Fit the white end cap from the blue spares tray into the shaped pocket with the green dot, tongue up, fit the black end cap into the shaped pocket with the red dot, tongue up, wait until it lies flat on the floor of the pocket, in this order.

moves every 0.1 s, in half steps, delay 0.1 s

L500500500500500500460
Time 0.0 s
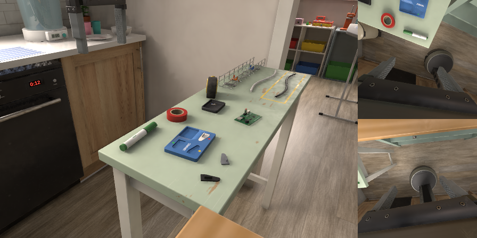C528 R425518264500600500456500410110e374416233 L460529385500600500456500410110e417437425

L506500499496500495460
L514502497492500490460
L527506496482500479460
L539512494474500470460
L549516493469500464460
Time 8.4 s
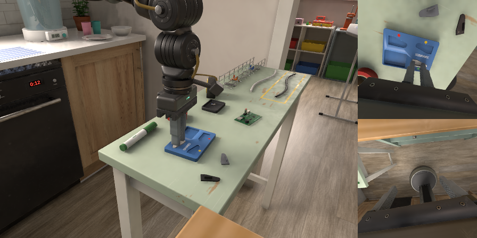C528 R425518263500600500456500410110e374416233 L501582375502600497455498411015e449492403

hold
hold
hold
L500500500500500500511
hold
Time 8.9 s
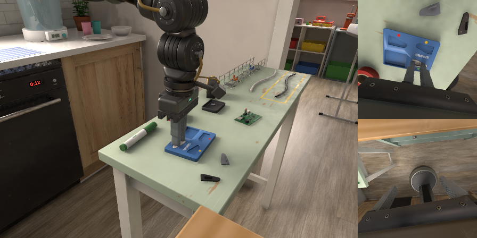C528 R425518264500600500456500410110e374416233 L501582375500600500455500411015e450492401

L499498502
hold
L498498499500500500504
hold
L499494497500500500509
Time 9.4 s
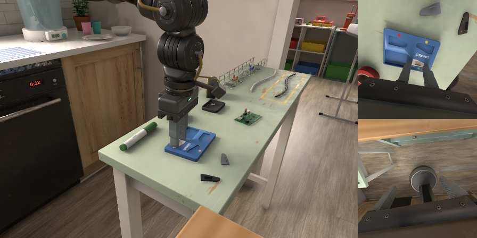C528 R425518264500600500456500410110e374416233 L501582376500600500455500411030e450492401

L500484500e502480501
L504472493500496500487e502474497
L509462482500492500500e510464485
L520462458500484500500e517466461
L533468433500474500500e529464431
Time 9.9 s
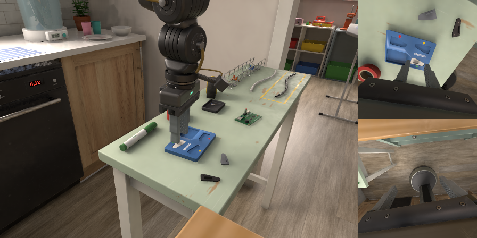C528 R425518264500600500456500410110e374417233 L502576373500600500458500409029e451488400

L545480415500464500500e535476404
L550490406500460500500
L548502410500462500500
L542514418501466498500
L532520438501472498500
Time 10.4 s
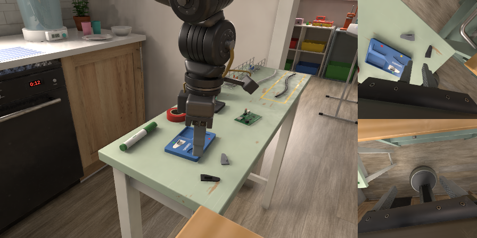C528 R425518263500600500456500410110e374416233 L512574353500600499486499401026e458484378

L520524458501482498500
L511518479500490500500
hold
L503502499
hold
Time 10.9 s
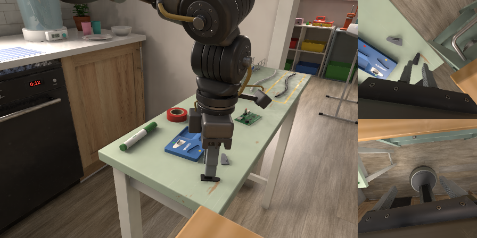C528 R425518264500600500456500410110e374416233 L516577346500600500498500400026e459490360

hold
L499512502500502500487
L499524502
L499530502
L502526501
L500518500
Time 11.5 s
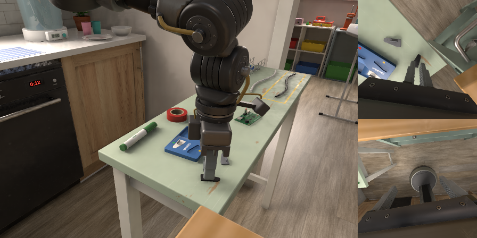C528 R425518264500600500456500410110e374416233 L516582346500600500497500400013e459494359

L498512499
hold
hold
hold
L501500498500500500487
hold
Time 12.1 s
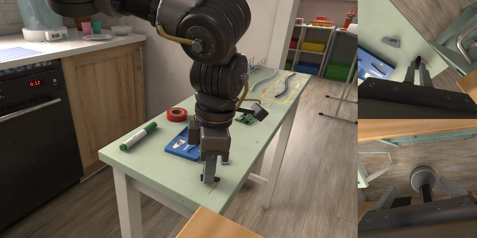C528 R425518264500600500456500410110e374416233 L516584346500600500497500400013e459495358

hold
hold
hold
hold
L499492502
L501484503
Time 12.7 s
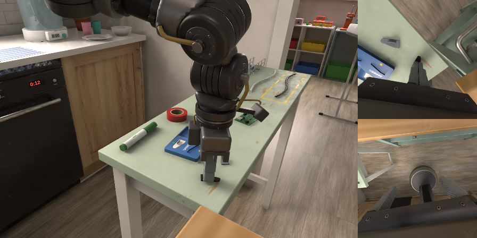C528 R425518264500600500456500410110e374416233 L516584346500600500497500400000e459495357

L501472510501504498500
L499466521501512498500
L499464535503532499500
L500470545504552498500
L499482549504566498500
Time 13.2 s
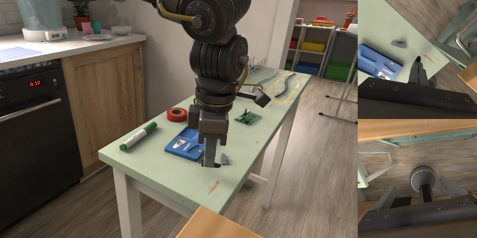C528 R425518264500600500456500410110e374416233 L516577351501600501483501401000e459490364

L500488552503570495500
L499492549503574495500e495470561
L501494548502574494500e489472559
L500496545502574494500
L500498545502574494500
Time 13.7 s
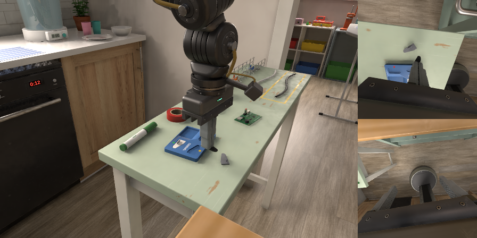C528 R425518264500600500456500410110e374417233 L517575363506600501431505428000e458483378

L500500545500574493500
L501502543499574494500e487500554
Re500500500 L500502545499574494500e484508551
L499504542497574493500e484510547
L501506543497572493500e487506539
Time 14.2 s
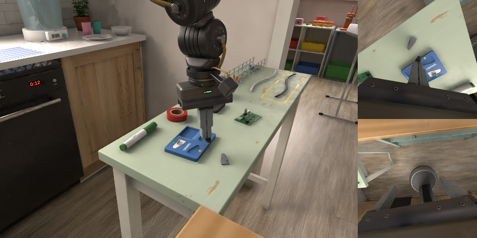C528 R425518264500600500456500410110e374416233 L517575374511599495401510488000e454482393

L500512540497572493500e488508530
L500514538496568495500e489516521
L501510532496558495500e495516516
L499514523497542498500
L500514514498528499500
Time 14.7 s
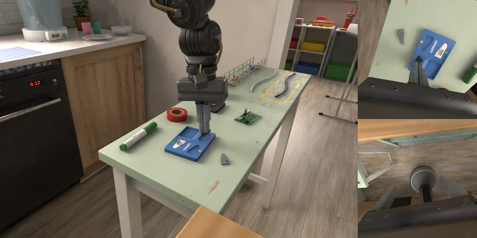C528 R425518264500600500456500410110e375416233 L517578383510599486408515537000e452485398

L500512507500514500500
hold
hold
hold
L498504499
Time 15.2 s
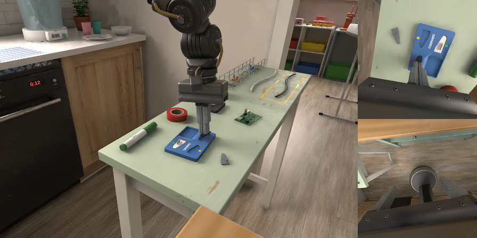C528 R425518264500600500456500410110e375416233 L517580384509599485411514543000e452486397

L498508499
L497510501
L499508502
hold
L498502503502502501500
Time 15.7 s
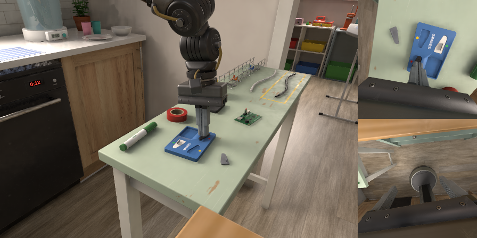C528 R425518264500600500456500410110e375416233 L517581384509599485411514543000e452487397

L498500503508502505500
L499502502517502511500
L501504498520500513500
L501506498521500511500
L500504500515500507500
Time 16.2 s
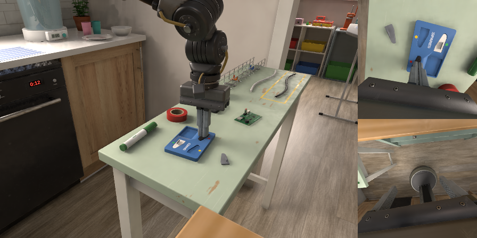C528 R425518264500600500456500410110e375416233 L517582384502600495411504544000e455488388

hold
hold
L499502502
hold
hold
L500502500500500500513
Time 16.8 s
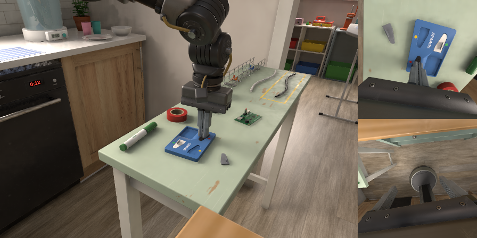C528 R425518264500600500456500410110e375416233 L517582384500600500411500545000e457490382

L500500500
hold
hold
L500500500500500500504
hold
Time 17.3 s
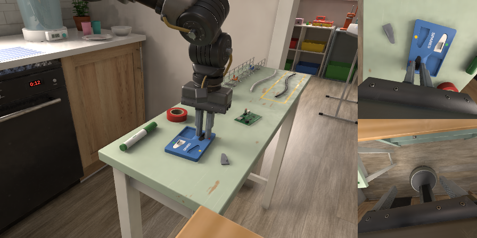C528 R425518264500600500456500410110e375416233 L517582384500600500411500545013e457490382

L500494500500500500509e498504499
L500484500e502500501
L500466500e498486506
L500444500e500466512
L498432499
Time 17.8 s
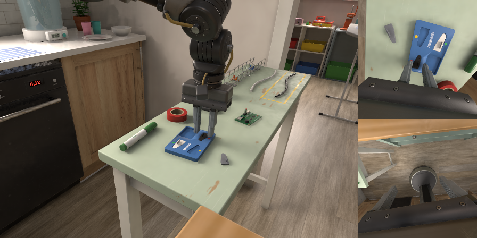C528 R425518264500600500456500410110e374416233 L517578384500600500411500545026e457487383

L498428499
L498440499
L500456500
L500476500
hold
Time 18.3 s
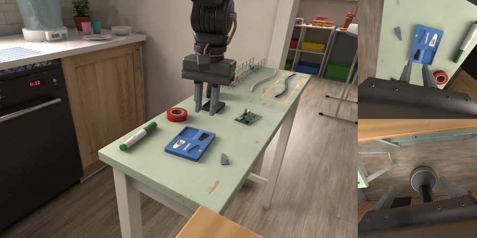C528 R425518264500600500456500410110e374416233 L517564384500600500411501545026e456479385

hold
L498500499
hold
hold
hold
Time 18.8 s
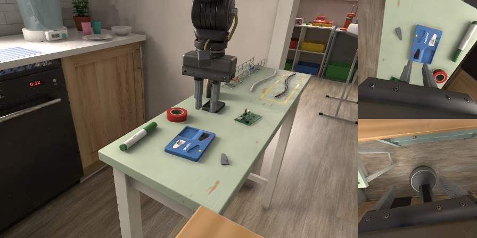C528 R425518264500600500456500410110e374416233 L517564384500600500411500545026e456479385

hold
hold
hold
hold
hold
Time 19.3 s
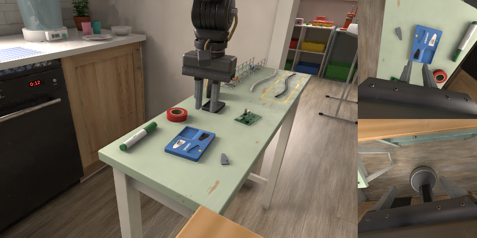C528 R425518264500600500456500410110e374416233 L517564384500600500411500545026e456479385

hold
hold
hold
hold
hold
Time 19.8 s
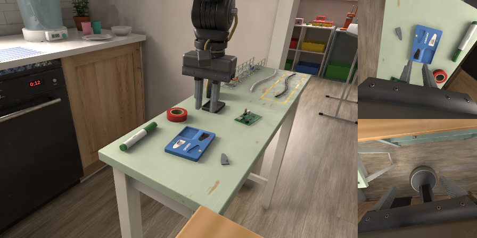C528 R425518264500600500456500410110e374416233 L517564384500600500411500545026e456479385

hold
hold
hold
hold
hold
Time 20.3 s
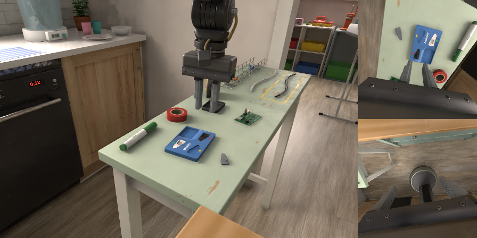C528 R425518264500600500456500410110e374416233 L517564384500600500411500545026e456479385

hold
hold
hold
hold
hold
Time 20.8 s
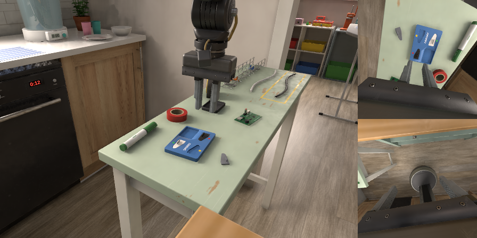C528 R425518264500600500456500410110e374416233 L517564384500600500411500545026e456479385

done
